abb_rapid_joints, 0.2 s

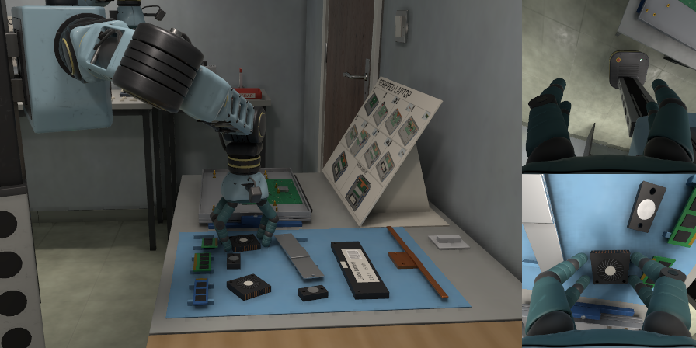R joints 10 92 -39 135 -111 68 58, 301 -322 15, 0 0 -100, -98 18 0, 57, tips 19 -36 131, 19 37 131, -19 37 131, -19 -37 131. L joints 120 75 -76 144 -49 107 -14, 239 222 307, 0 0 -100, 0 -100 0, 112, tips 19 66 131, 19 -66 131, -19 -66 131, -19 66 131. Torso joints 677. Base. Camera -106 -1209 427, 43 86 -28, 90 -44 0
T_ROB_R: MoveAbsJ [9.6,91.7,-39.1,134.6,-110.7,68.4,58.5], vmax, fine, tool0;
T_ROB_R: g_MoveTo 56.9;
T_ROB_R: Set_thumb [18.6,-36.4,131.3];
T_ROB_R: Set_index [18.6,36.7,131.3];
T_ROB_R: Set_middle [-18.6,37.1,131.2];
T_ROB_R: Set_ring [-18.6,-36.8,131.2];
T_ROB_L: MoveAbsJ [120.2,75.1,-75.6,143.9,-48.6,107.5,-13.6], vmax, fine, tool0;
T_ROB_L: g_MoveTo 111.7;
T_ROB_L: Set_thumb [18.5,66.1,131.0];
T_ROB_L: Set_index [18.6,-66.1,131.1];
T_ROB_L: Set_middle [-18.6,-66.1,131.1];
T_ROB_L: Set_ring [-18.6,66.1,131.0];
Set_torso [677.1];
Set_base [0.0,0.0,0.0];

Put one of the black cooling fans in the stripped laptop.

T_ROB_R: MoveAbsJ [9.6,91.6,-39.2,134.6,-110.7,68.4,58.5], vmax, fine, tool0;
T_ROB_R: g_MoveTo 37.5;
T_ROB_R: Set_thumb [18.6,-31.5,131.3];
T_ROB_R: Set_index [18.6,31.9,131.3];
T_ROB_R: Set_middle [-18.6,32.9,131.2];
T_ROB_R: Set_ring [-18.6,-32.0,131.2];
T_ROB_L: MoveAbsJ [120.2,75.1,-75.6,143.9,-48.6,107.5,-13.5], vmax, fine, tool0;
Set_base [0.1,0.0,0.0];
